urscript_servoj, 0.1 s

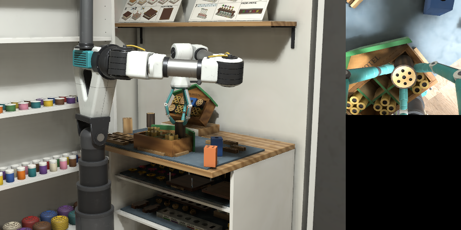R joints 86 54 -78 129 -88 97 45, 344 -147 982, 0 1 -100, -87 -50 0, 39, tips 0 -25 199, 23 14 200, -23 14 199. Torso joints 357. Base. Camera -899 -1743 1370, 59 79 -18, 80 -60 0
servoj([1.5022, 0.9363, -1.3664, 2.2473, -1.5402, 1.6996, 0.7828])
rq_move(197)
set_thumb([0.000, -0.025, 0.199])
set_index([0.023, 0.014, 0.200])
set_middle([-0.023, 0.014, 0.199])
set_torso([0.357])
set_base([0.000, 0.000, 0.0000])

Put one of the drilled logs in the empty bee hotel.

servoj([1.4761, 0.9372, -1.3825, 2.2492, -1.5755, 1.6799, 0.7807])
rq_move(219)
set_thumb([0.000, -0.013, 0.196])
set_index([0.006, 0.005, 0.195])
set_middle([-0.006, 0.005, 0.195])
set_base([0.000, 0.000, 0.0001])
